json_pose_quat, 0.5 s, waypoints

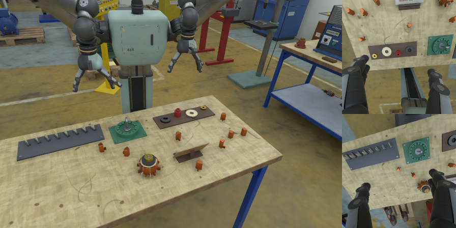R 459 -246 309, 0 0 -100, 0 100 0, 126, tips 0 -76 145, 23 74 147, 0 74 147, -23 103 129. L 375 176 325, 0 0 -100, 0 -100 0, 126, tips 0 76 145, 23 -74 147, 0 -74 147, -23 -100 131. Base. Camera 1338 -186 771, -78 25 -57, 27 96 5
{"right": {"position": [0.459, -0.246, 0.309], "rotation": [0.001, 0.000, -1.000, 0.002], "gripper": 0.126, "thumb": [0.000, -0.076, 0.145], "index": [0.023, 0.074, 0.147], "middle": [0.000, 0.074, 0.147], "ring": [-0.023, 0.103, 0.129]}, "left": {"position": [0.375, 0.176, 0.325], "rotation": [0.001, 1.000, 0.001, -0.002], "gripper": 0.126, "thumb": [0.000, 0.076, 0.145], "index": [0.023, -0.074, 0.147], "middle": [0.000, -0.074, 0.147], "ring": [-0.023, -0.100, 0.131]}, "base": [0.000, 0.000, 0.000]}

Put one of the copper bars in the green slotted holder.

{"right": {"position": [0.457, -0.248, 0.310], "rotation": [0.001, 0.000, -1.000, 0.001], "thumb": [0.000, -0.075, 0.145]}, "left": {"position": [0.373, 0.174, 0.326], "rotation": [0.000, 1.000, 0.001, -0.001], "ring": [-0.023, -0.103, 0.128]}, "base": [0.042, 0.022, -0.103]}
